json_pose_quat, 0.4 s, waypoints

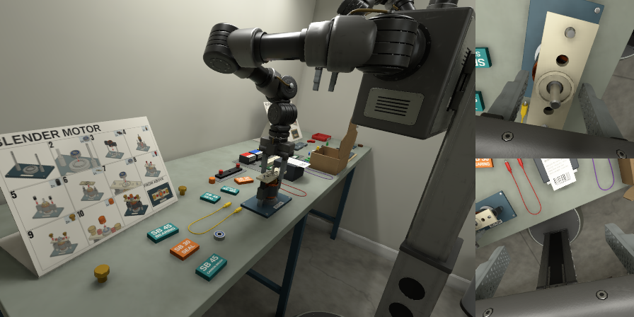R 375 -94 416, 0 0 -100, 0 -100 0, 110. L 351 182 119, 0 0 -100, -98 -18 0, 59. Base. Camera -152 878 447, 66 -68 -32, -68 -72 11
{"right": {"position": [0.375, -0.094, 0.416], "rotation": [0.000, -1.000, 0.000, 0.000], "gripper": 0.110}, "left": {"position": [0.351, 0.182, 0.119], "rotation": [0.000, 0.768, -0.640, 0.001], "gripper": 0.059}, "base": [0.000, 0.000, 0.000]}

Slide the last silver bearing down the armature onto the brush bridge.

{"right": {"position": [0.376, -0.094, 0.416]}, "left": {"position": [0.347, 0.199, 0.161]}}
